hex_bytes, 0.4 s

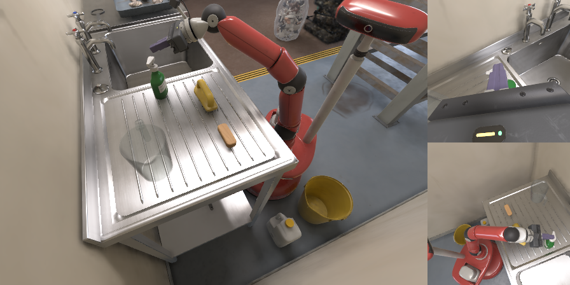R -214 353 654, -93 37 -2, -2 0 100, 0. Camera 1446, -2 81 58, 100 3 0

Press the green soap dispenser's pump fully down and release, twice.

7017F7962800800800FED
